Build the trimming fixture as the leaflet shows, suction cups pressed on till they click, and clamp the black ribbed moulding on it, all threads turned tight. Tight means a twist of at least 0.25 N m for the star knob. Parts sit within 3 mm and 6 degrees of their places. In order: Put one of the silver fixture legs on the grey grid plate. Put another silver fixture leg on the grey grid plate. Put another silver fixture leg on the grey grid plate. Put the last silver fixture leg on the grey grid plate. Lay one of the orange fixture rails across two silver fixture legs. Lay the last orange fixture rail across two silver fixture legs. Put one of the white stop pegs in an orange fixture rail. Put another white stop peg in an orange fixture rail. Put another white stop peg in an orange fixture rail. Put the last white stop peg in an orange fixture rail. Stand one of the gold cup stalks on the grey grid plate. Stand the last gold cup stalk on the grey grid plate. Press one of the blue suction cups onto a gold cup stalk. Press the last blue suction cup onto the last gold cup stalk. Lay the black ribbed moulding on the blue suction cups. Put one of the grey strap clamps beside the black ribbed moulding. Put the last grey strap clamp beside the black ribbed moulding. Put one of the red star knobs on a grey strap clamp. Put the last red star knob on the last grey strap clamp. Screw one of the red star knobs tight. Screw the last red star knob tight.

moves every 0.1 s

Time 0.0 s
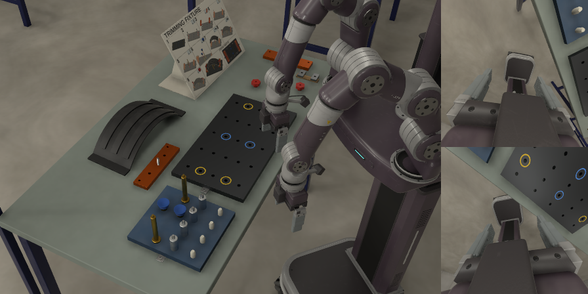C544 R537772541500600500464500593094e565653559 L542781474500600500464500593094e575662479

R501499500 L501499500
B501499497
B502496489
B504493478
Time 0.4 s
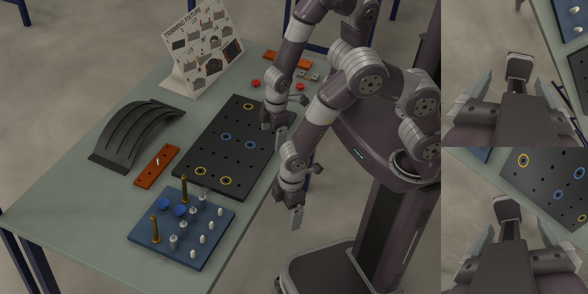C544 R536771542500600500466500594094e564653560 L541781475500600501465499594094e574662480

B506489466
B508485455
B509482445
B510479437
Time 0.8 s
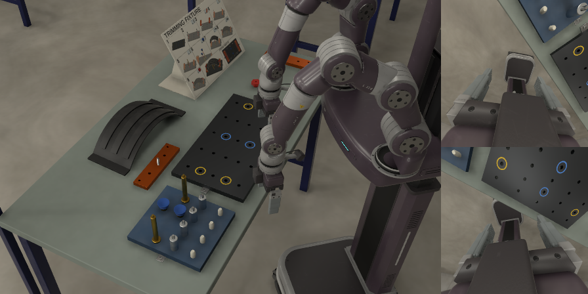C544 R532772560501600500479500598094e563653571 L527781493500600500479500598094e562662491

B511477430
B512475424
B513473419
B513472417
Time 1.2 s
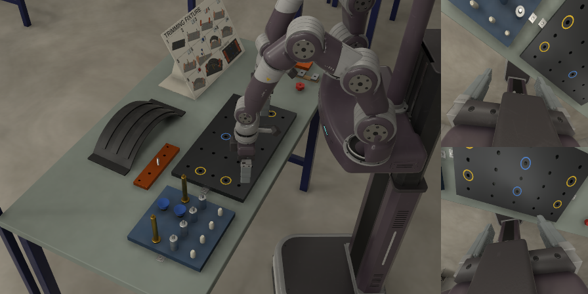C544 R531772588501600500502500600094e564653592 L512781524500600500501500600094e546662513

B513472417
B513473418
B513474421
B512476426
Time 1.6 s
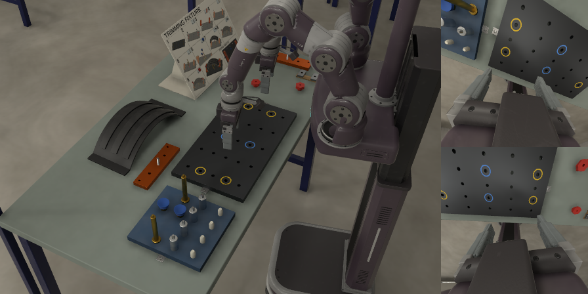C544 R537772617501600500525500597094e569653613 L503781559500600500524500597094e534662541

B511478432
B510480439
B509483448
B507486459
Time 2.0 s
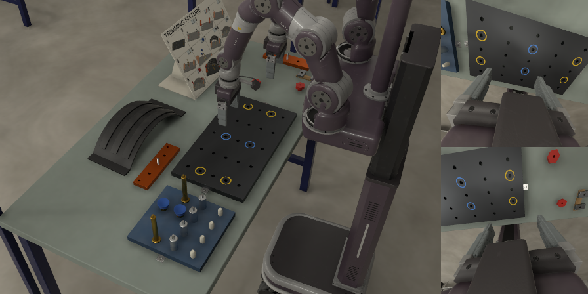C544 R546772637500600500540500591094e577653628 L502781585500600500540500592094e529662563

B505490470
B503494481
hold
hold
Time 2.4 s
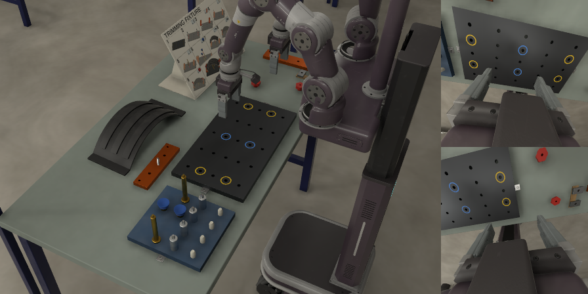C544 R549772642500600500545500589094e580653633 L503781592500600500545500590094e528662571

L500500496500500500497 B500500500
L498502489
L495505479500500500494
L491508467
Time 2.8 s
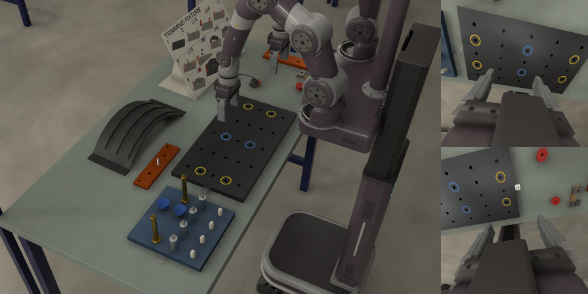C544 R548772642501600500545500589094e580653633 L501782586501600500545500589085e527662569

L488511457500500500493
L487512451
L487513449500500501494
L487513449
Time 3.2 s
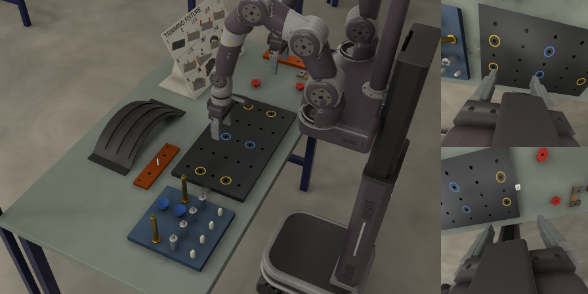C544 R548772642501600500545500589094e580653633 L495788567500600501545499589072e519665559

L486513450499500501493
L486512450
L487512450499500500494
L487512449
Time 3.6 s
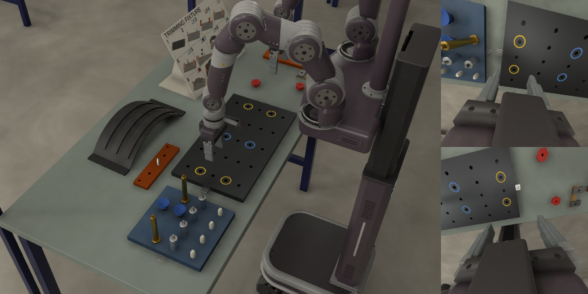C544 R548772642501600500545500589094e580653633 L489793546501600501545498589059e513669545

L486513449499500500493
L486512449
L487512451499500501495
L488511455
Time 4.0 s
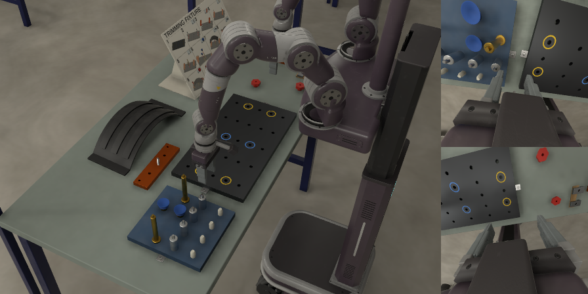C544 R548772642501600500545500589094e580653633 L483799526501600502545498589047e508675530

L490511461
L493512472
L496512485
L499508494
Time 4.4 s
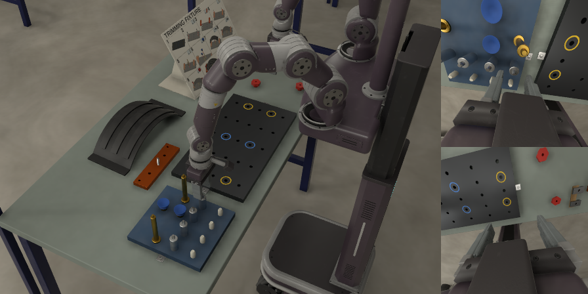C544 R548772642501600500545500589094e580653633 L480804516501600501545499589047e506681522

hold
hold
hold
hold
hold
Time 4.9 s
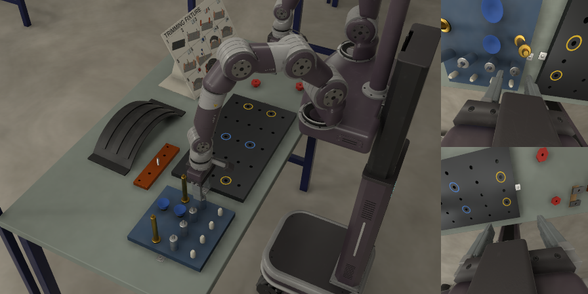C544 R548772642501600500545500589094e580653633 L480804516500600501545499589047e506682521

hold
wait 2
L502498501
L502497501
hold
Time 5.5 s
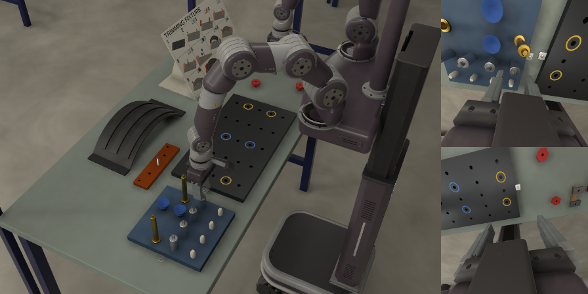C544 R548772642501600500545500589094e580653633 L480804516500600501545499589047e506682522

hold
hold
L501509501
L501520501
L501526501
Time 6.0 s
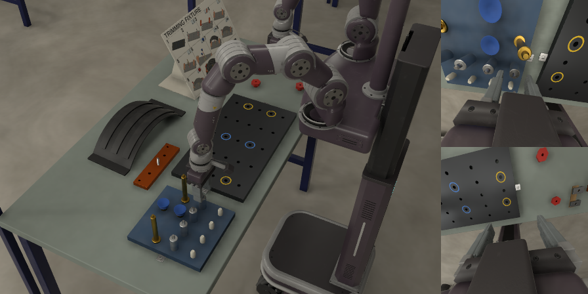C544 R548772642501600500545500589094e580653633 L480808516500600501545499589047e504685521

L501527501
L502524501
L502518500
L501509500
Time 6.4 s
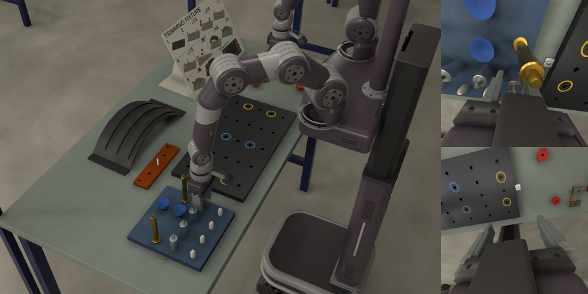C544 R548772642501600500545500589094e580653633 L480818516501600501545499589047e501694521

hold
hold
hold
L501499500500500500467
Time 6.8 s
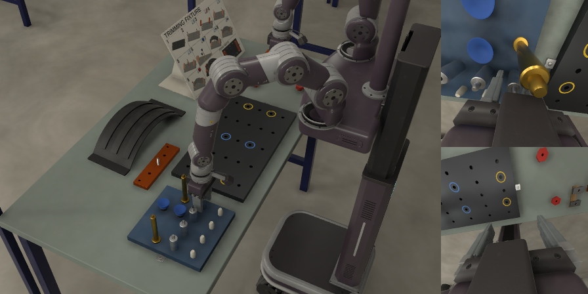C544 R548772642501600500545500589094e580653633 L480819516500600501545499589047e501695520

hold
hold
hold
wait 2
R507497510 L502487501
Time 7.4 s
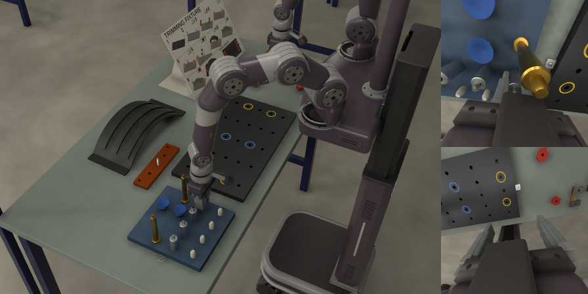C544 R548772642501600500545500589094e580653633 L480819516500600501545499589024e501695520

R513494520 L502476503
R520491532 L506472515
R525489540 L511476529
R528488545 L514485542
